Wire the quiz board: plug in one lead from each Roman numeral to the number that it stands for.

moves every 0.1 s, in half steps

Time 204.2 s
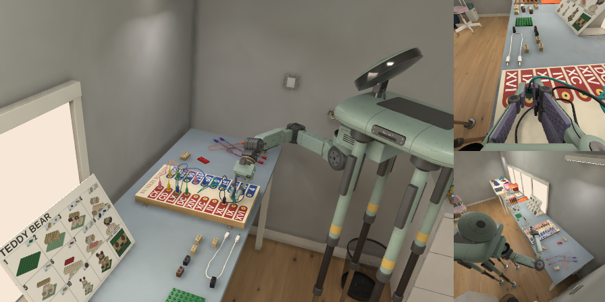C528 R525723569470560426408500538011e603698681

R500506500502500499500
R500510500504500499500
R500512500504500499500
R500514500
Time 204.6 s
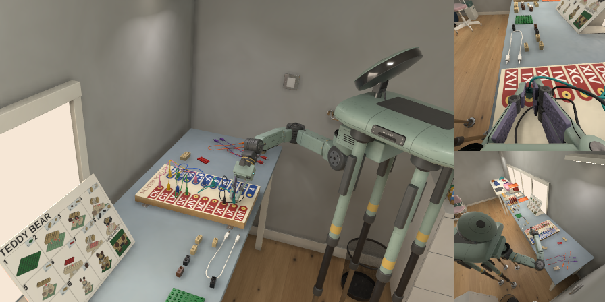C528 R525724569470561427408500538011e603698681

R500518500
R501520502503498497500
R503518501
R503518501503500497500
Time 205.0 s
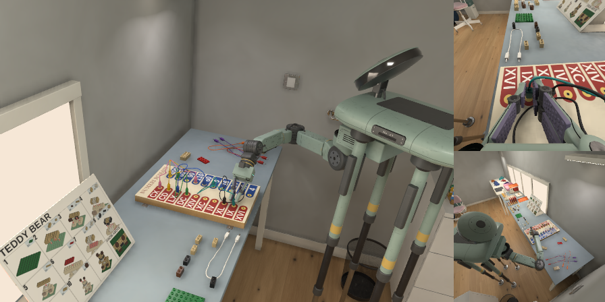C528 R525726569470562427407500538011e603699681

R503520501
R500522500505500496500
R500526500
R500530500507500496500
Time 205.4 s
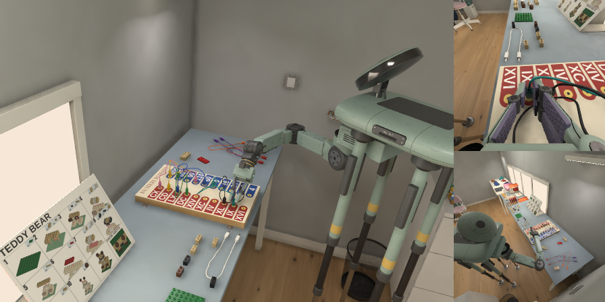C528 R525726569470562427408499538011e603699681

R498502501499500498500
R500494500499500498500
R500494500
hold
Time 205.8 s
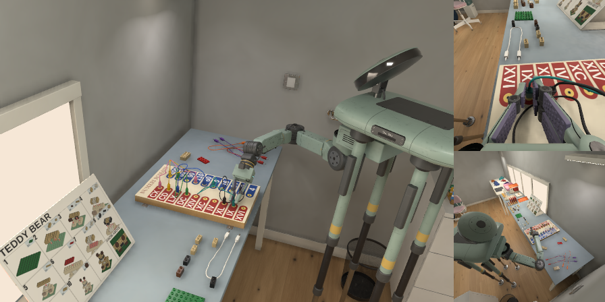C528 R525727569470562428408500538011e602699681

hold
hold
R501494502
hold
hold
R500500500
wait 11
R500500500500500500510
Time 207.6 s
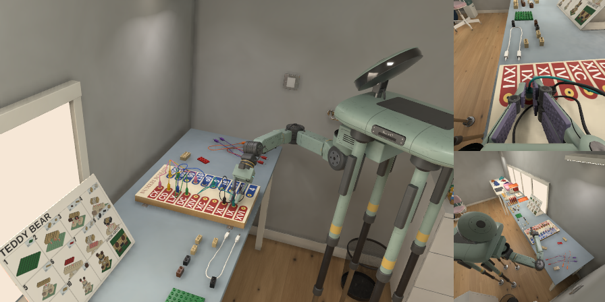C528 R525727569470562428408500538011e603699681

R500500500500500500508
hold
hold
R500500500498500501500
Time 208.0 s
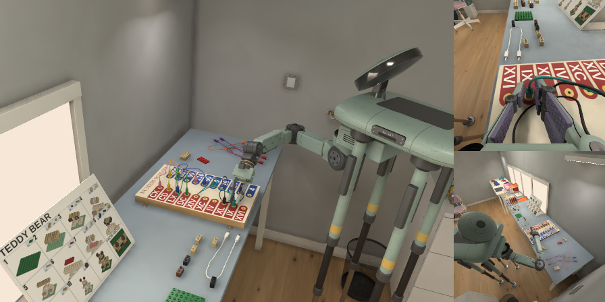C528 R525727569470562428408500538019e603699681

R501496504487500504500
R505492509474500510500
R506492513467500515500
R505494511465500515500
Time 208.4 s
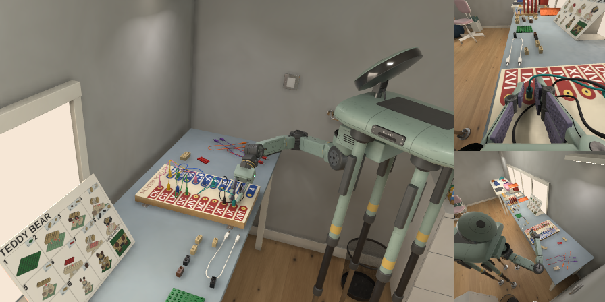C528 R526726570466548419408500538019e611711682

R505496509464500513500
R503496510468500512500
R502496506480500508500
hold
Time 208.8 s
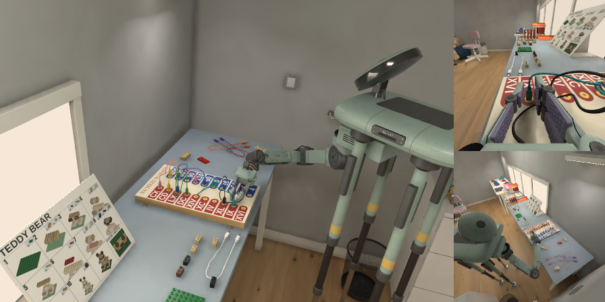C528 R526725572463527411408500538019e621730677

R500500500
R500500500500498500481
hold
R500500500500500500500
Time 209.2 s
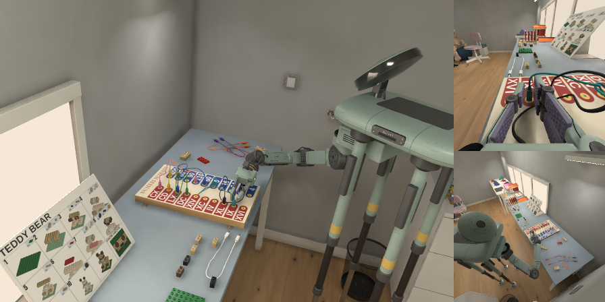C528 R526725572464526410407500538014e621731676

hold
hold
hold
hold
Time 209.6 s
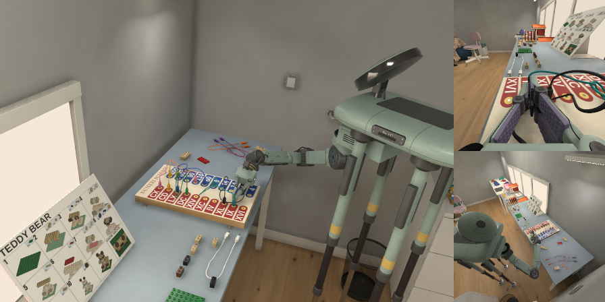C528 R526725572463526411408500538000e622730677

hold
hold
hold
hold
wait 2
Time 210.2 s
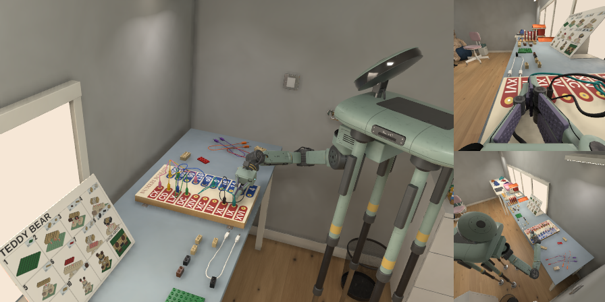C528 R526725572463526411407500538000e622730677

R500500500500500500526
hold
hold
hold
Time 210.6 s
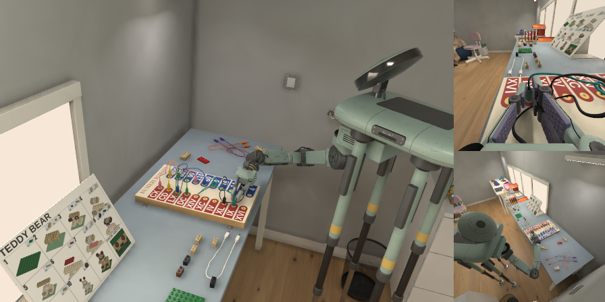C528 R526725572463526411407500538014e622730677

hold
hold
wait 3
R501498502
R506486513
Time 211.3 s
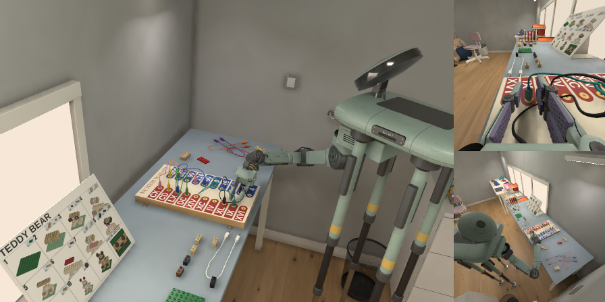C528 R526725572463526411407500538026e622730677

R511470528501502497500
R517448547506504494500
R522432562513508488500
R520422569517510482500
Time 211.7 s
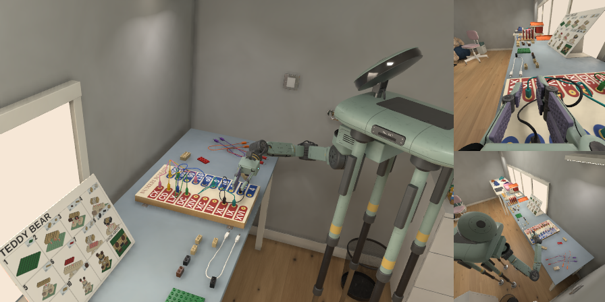C528 R530715582462532413409503541026e626720683

R513424567518510478500
R509436577520512477500
R508452587520514477500
R510470598519512479500
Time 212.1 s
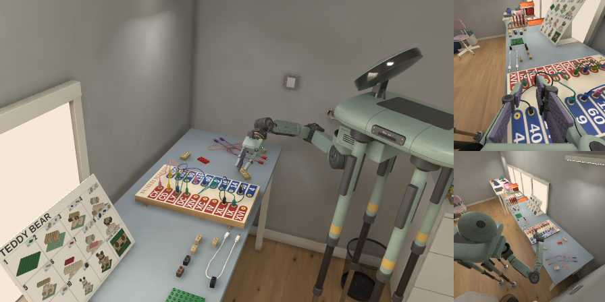C528 R533702598461550423414510550026e630699690

R509484604519512479500
R508492606520512477500
R507496611520512477500
R509498608520512477500
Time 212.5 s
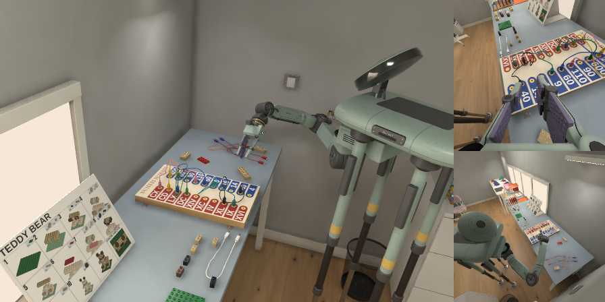C528 R535699621464566435421516560026e637686691

R508498606521512479500
R507498611523514478500
R507500611520512477500
R508500606520512477500
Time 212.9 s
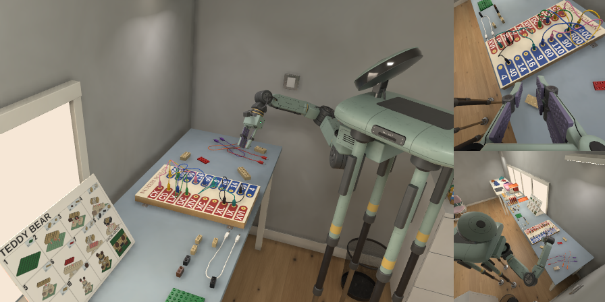C528 R537698643470580448430519569026e640675691

R507500609523512478500
R509500608523512478500
R507502611520514477500
R507502611520514477500
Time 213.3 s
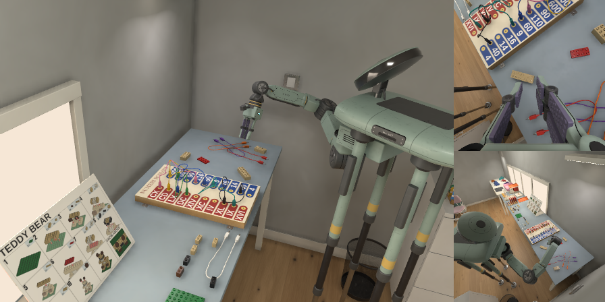C528 R539697666480591463440519578026e638665689

R506502607523512478500
R507502609523512478500
R507504609523512478500
R505512610523512478500
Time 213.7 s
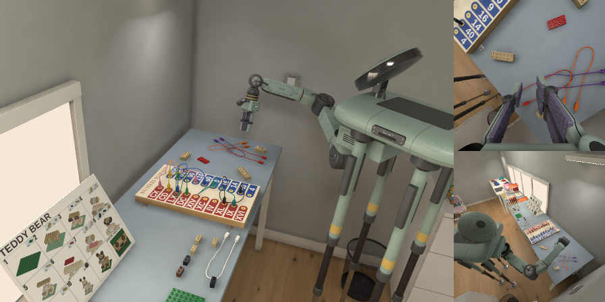C528 R541697689492597478450516585026e632658686

R505524611522512476500
R504546601520512477500
R505566591523512478500
R505582576523512478500
